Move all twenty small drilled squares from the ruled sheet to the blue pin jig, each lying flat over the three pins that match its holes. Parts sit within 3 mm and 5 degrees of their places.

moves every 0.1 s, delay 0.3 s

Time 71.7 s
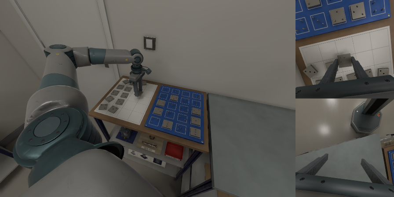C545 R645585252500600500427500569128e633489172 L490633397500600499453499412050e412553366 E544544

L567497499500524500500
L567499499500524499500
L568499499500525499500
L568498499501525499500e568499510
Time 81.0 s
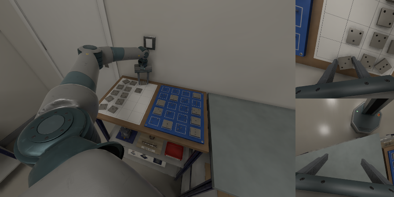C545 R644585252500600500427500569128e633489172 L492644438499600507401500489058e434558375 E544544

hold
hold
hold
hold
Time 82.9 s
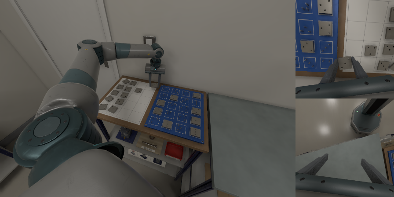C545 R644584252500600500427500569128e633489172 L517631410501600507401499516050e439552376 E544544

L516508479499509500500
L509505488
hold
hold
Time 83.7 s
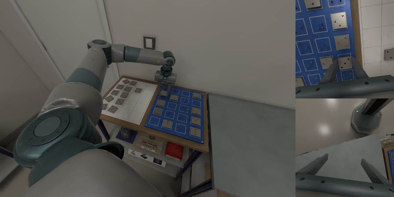C545 R644584252500600500427500569128e632489172 L530635396502600506405500532050e446553377 E544544

L500513499
L500510499
L500506499500500500510
L500502499500500500509
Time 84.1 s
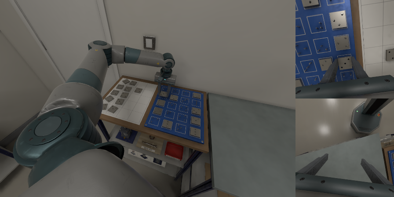C545 R644584252500600500427500569128e632489172 L530639396502600507405500533050e446555377 E544544

hold
hold
hold
hold
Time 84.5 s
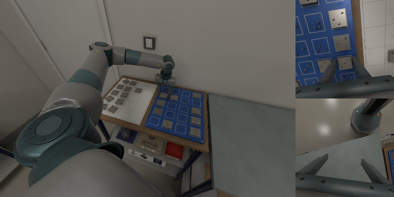C545 R644585252500600500427500569128e632489172 L530641396502600507405500533059e446555377 E544544

hold
hold
L498499499
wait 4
L500490500
L500482499
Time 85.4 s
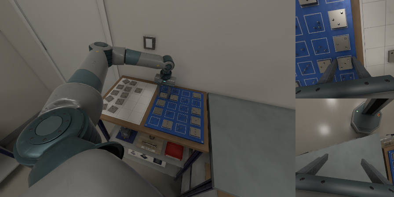C545 R644584252500600500427500569128e633489172 L530641396502600507405500533059e446555377 E544544

L499476498497500500500
L497477497494500501500
L490481501494500502500
L481486507
L467491514
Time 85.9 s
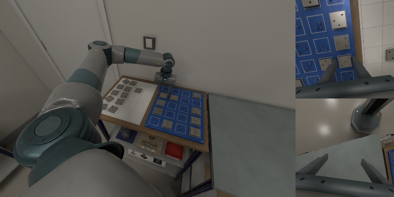C545 R644585252500600500427500569128e632489172 L530636396502600505405500533059e445553377 E544544

L454496520
L443500524
L437502526e456501489
L434504527e457501488
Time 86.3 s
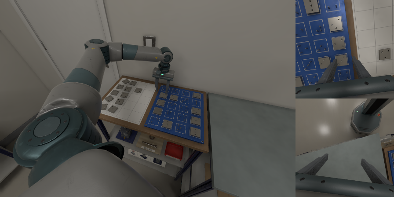C545 R644585252500600500427500569128e632489172 L520631400500600501406500533059e438552376 E544544

L435505527e460501487
L441508525500499500500e466503487
L449509522e473503489
L461509516
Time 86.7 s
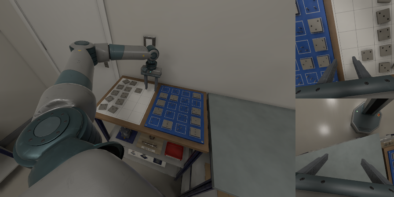C545 R644585252500600500427500569128e633489172 L502633408500600500406500533059e423553371 E544544

L473508511
L485505505
hold
hold
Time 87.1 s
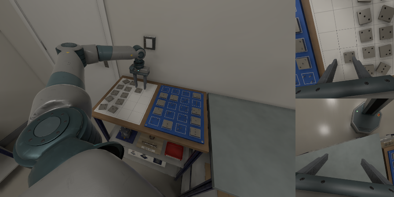C545 R644585252500600500427500569128e633489172 L485636415501600500405501532059e415554368 E544544

hold
hold
hold
hold
L501498499
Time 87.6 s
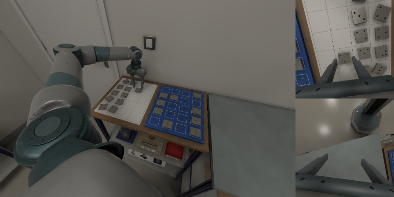C545 R644585252500600500427500569128e633489172 L483637417500600500405500532059e414554367 E544544

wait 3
L500506498
L501513498500499500500
L501517498
L501516499
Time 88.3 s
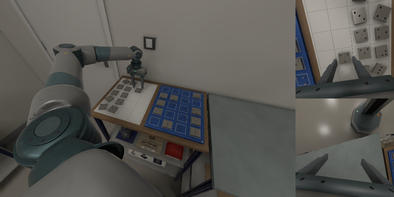C545 R644585252500600500427500569128e633489172 L483637417500600500405500532059e414554367 E544544

L500511499
L499507499
hold
hold
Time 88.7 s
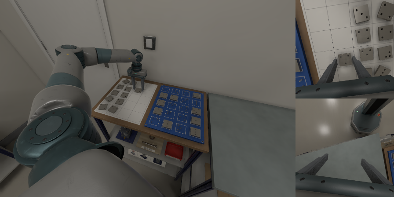C545 R644585252500600500427500569128e633489172 L483643416500600500405500531059e415556368 E544544

hold
L500499499500500500482
hold
hold
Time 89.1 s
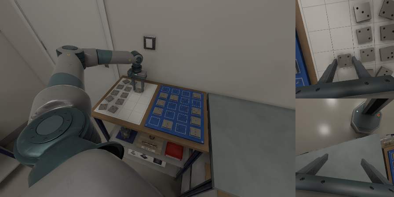C545 R644585252500600500427500569128e633489172 L483644416500600500405500531059e416556368 E544544

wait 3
L500491499
L501484498500499500500
L507475495500492500500
L514472490500485500500
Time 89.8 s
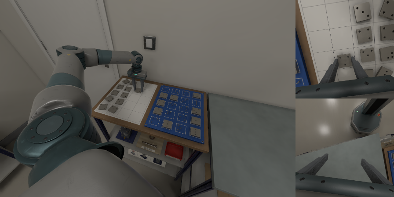C545 R644585252500600500427500569128e633489172 L483644416500600500405500531050e416556368 E544544

L525473483500479500500
L534477477500477500500
L542483472500476500500
Re501501502 L547488469500476500500e529494512
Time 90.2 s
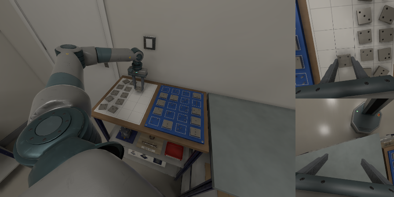C545 R644585252500600500427500569128e633489172 L486637415500600500402500521050e416554368 E544544

L549493468500476500500e532494512
L550496467500476500500
L550498467500476500500
L550498467500476500500
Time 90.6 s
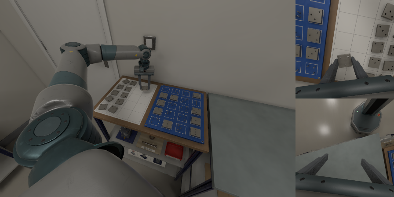C545 R644585252500600500427500569128e633489172 L500632406500600501400500493050e424552372 E544544

L550498467500476499500
L549498467500476499500
L549499467500477499500e546499508
L549499467500477500500e549499507
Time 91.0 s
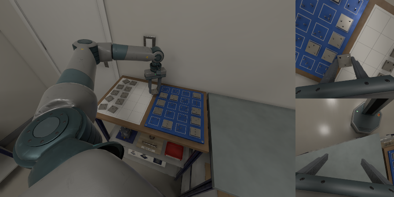C545 R644584252500600500427500569128e633489172 L517631395499600501406500465050e437552376 E544544

L549499467500476500500e550498505
L550499467500476499500e551500503
L549500467500476499500e552500501
L549501468500476499500
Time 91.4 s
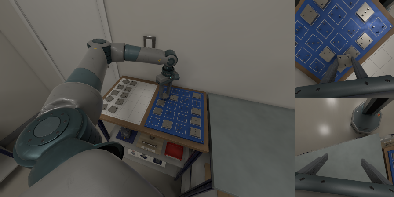C545 R644585252500600500427500569128e633489172 L534632385499600501419500441050e452552378 E544544

L544504470500476499500
L538507474500476499500
L528509481500476500500
L519508487500477500500
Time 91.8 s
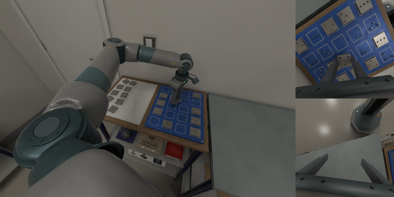C545 R644584252500600500427500569128e632489172 L551632374499600501439500421050e469552378 E544544

L510505493500484499500
L504502496
hold
hold
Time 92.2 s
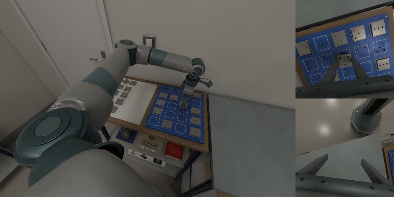C545 R644585252500600500427500569128e632489172 L560635368499600500463500407050e477554377 E544544

hold
hold
hold
hold
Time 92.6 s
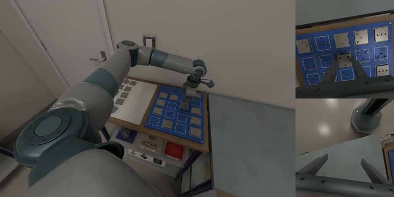C545 R644584252500600500427500569128e632489172 L561635367500600500467500406050e477554377 E544544

L498499500
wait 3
L499503500
L499508500
L499512500
L499512500
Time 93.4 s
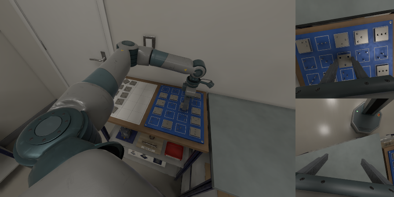C545 R644584252500600500427500569128e632489172 L561636368500600500467500406050e477554377 E544544

L499509500
L499506500500500500510
L499502500500500500509
hold
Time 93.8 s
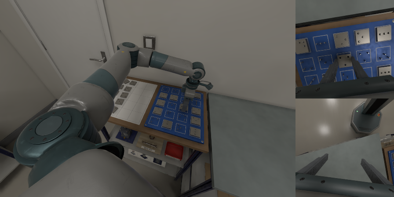C545 R644584252500600500427500569128e632489172 L561640368500600500467500406050e477557377 E544544

hold
hold
L499499499
hold
hold
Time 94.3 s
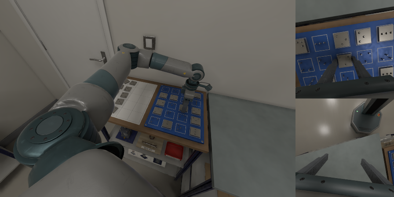C545 R644584252500600500427500569128e632489172 L561641368500600500467500406059e478557377 E544544

L499492499
L498484500
L492476505
L484474512
L473478521
L463486528e465492503
L455493535500501500500e459495503
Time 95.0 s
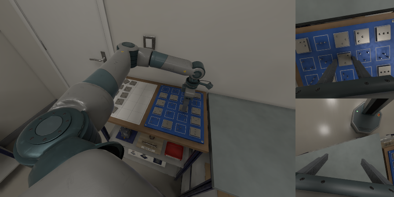C545 R644585252500600500427500569128e632489172 L559636369500600500467500406059e475554378 E544544

L450497539e455496500
L448498541
L447499541
L447499541
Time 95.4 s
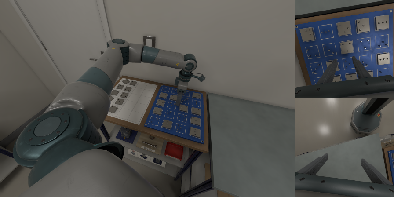C545 R644585252500600500427500569128e633489172 L548632379500600500467500406059e461552378 E544544

L447499541500501501500
L447499542
L447499541
L447499541
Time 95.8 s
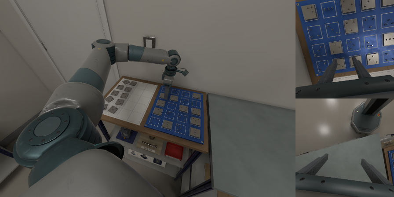C545 R644586252500600500427500569128e633489172 L530632393500600500466500406059e445553377 E544544

L447499541
L447499541501501500500
Re500501503 L447500541e477499493
L447501541
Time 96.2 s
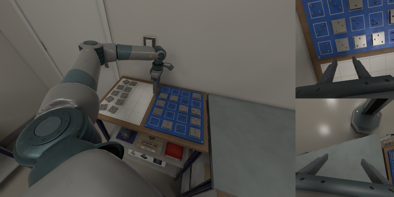C545 R644586252500600500427500569128e633489172 L512632407500600500465499406059e433554374 E544544

L447501541
L447503541
L448505540
L453507537501501500500
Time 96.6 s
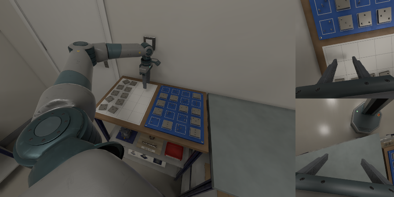C545 R644585252500600500427500569128e633489172 L495632421500600500465500406059e425553372 E544544

L459509532
L469509524501501501500
L478508516
hold
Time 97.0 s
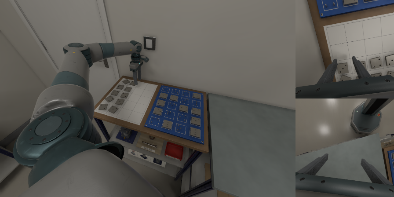C545 R644585252500600500427500569128e633489172 L478635435500600500464500407059e422555371 E544544

L495501503
hold
hold
hold
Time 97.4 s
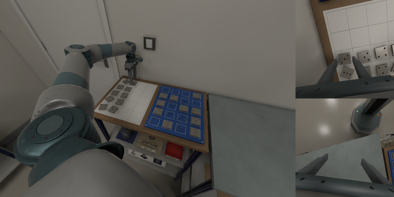C545 R644585252500600500427500569128e633489172 L471637440500600500463500407059e423556371 E544544

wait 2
L501498498
L501498497
hold
L500498498
hold
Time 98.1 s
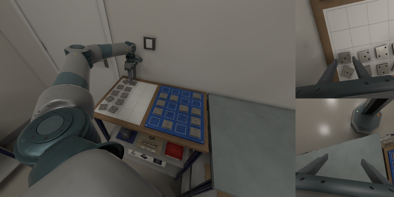C545 R644585252500600500427500569128e633489172 L471638441499600500463500407059e423556371 E544544

hold
L500506499
L499513499
L499517499
L499516499
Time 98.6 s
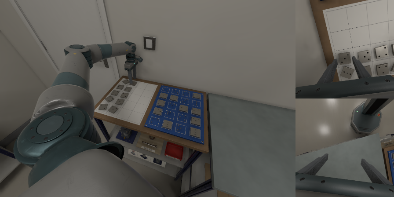C545 R644585252500600500427500569128e633489172 L471638440499600500463500407059e423556371 E544544

L500511499
L500506498
L500502498
hold
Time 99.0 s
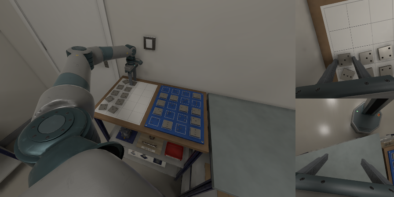C545 R644585252500600500427500569128e633489172 L470644440499600500464500407059e424558371 E544544

hold
L500499499500500500482
hold
hold
hold
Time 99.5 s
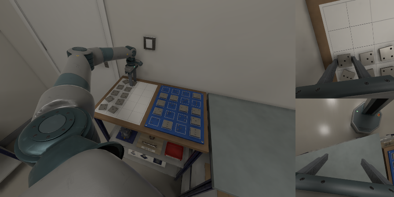C545 R644585252500600500427500569128e633489172 L470644440499600500463500407059e424559371 E544544

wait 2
L500491499
L502483498
L508475496e502490501
L517472492e506488503
L530472488
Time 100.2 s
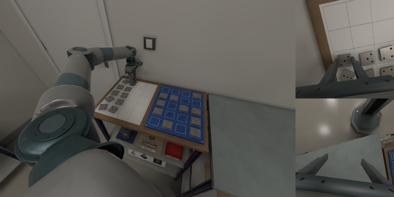C545 R644585252500600500427500569128e633489172 L470644440499600500463500407050e423558371 E544544

L543476484
L552483480500499500500
L557489478
L560493477
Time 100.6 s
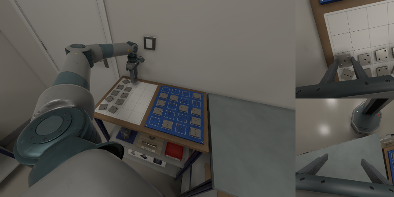C545 R644585252500600500427500569128e633489172 L477635438499600500464500407050e426554372 E544544

L561495477
L561497477500499499500e539498510
L561498476e542498509
L561498476e544499508
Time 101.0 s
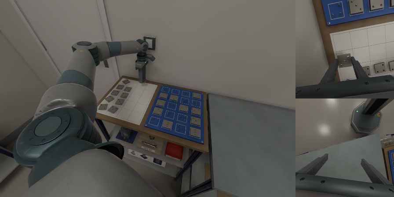C545 R644585252500600500427500569128e633489172 L496632431499600501464500407050e435554375 E544544

L561498477500499500500e547500507
L561498477e549501504
L561498477e551501503
L561500477500499499500e551501501
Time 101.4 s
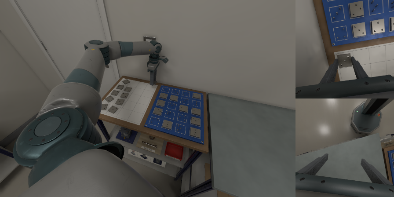C545 R644585252500600500427500569128e633489172 L517632424499600500465500406050e448553377 E544544

L560501478
L554504480
L547507481
L535509486
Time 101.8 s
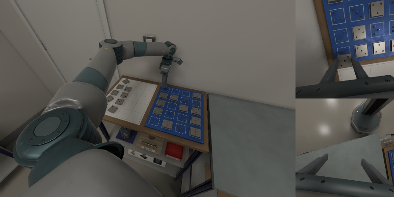C545 R644584252500600500427500569128e632489172 L538631417499600500466500406050e464552378 E544544

L524508490501499500500
L513505495
hold
hold
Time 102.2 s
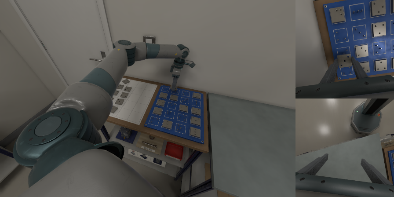C545 R644585252500600500427500569128e632489172 L553634411500600500467500406050e476554377 E544544

hold
hold
hold
L498499499
hold
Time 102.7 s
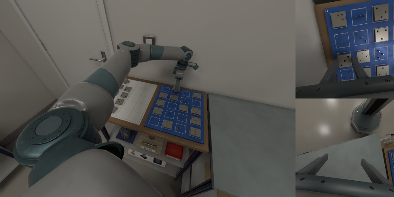C545 R644585252500600500427500569128e632489172 L555635411499600501467500405050e478555377 E544544

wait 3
L498503500
L497508500
L497512500
L498512499
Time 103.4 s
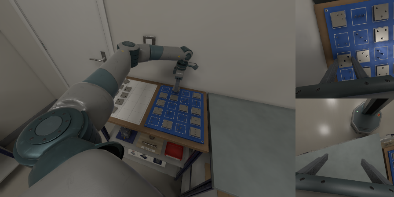C545 R644585252500600500427500569128e632489172 L555636411499600501467500405050e477555377 E544544

L499509499
L499507499500500500510
L499503500500500500509
hold
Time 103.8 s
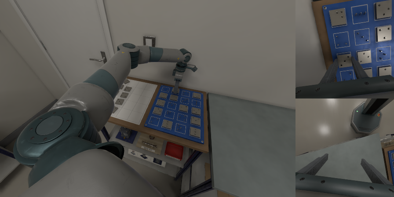C545 R644585252500600500427500569128e632489172 L555640411500600501468500405050e477557377 E544544

L499499499
hold
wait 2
L499492499
L498484499
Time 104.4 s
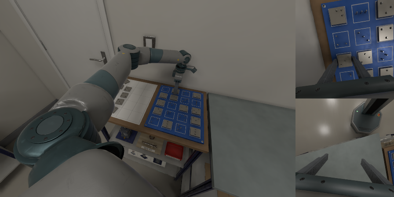C545 R644585252500600500427500569128e632489172 L555641411500600500467500405059e478558377 E544544

L491476500
L480474501
L465478503500499500500
L452485505
L442493506
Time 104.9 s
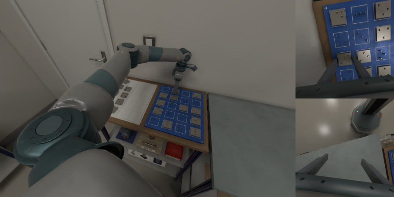C545 R644585252500600500427500569128e632489172 L552635411500600501467500405059e474555378 E544544

L436497506
L433498506
L432498506e445498494
L432499507e447498492
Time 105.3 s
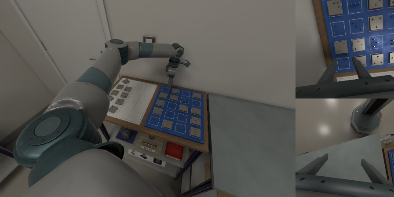C545 R644585252500600500427500569128e632489172 L538631413500600501468501405059e457553378 E544544

L432499507499499500500e449498490
L432500506
L432499506
L432500506500499501500
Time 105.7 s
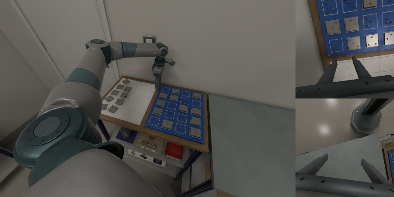C545 R644585252500600500427500569128e633489172 L515631415500600501468501405059e437552376 E544544

L433501506
L433504506
L434506506
L439508505
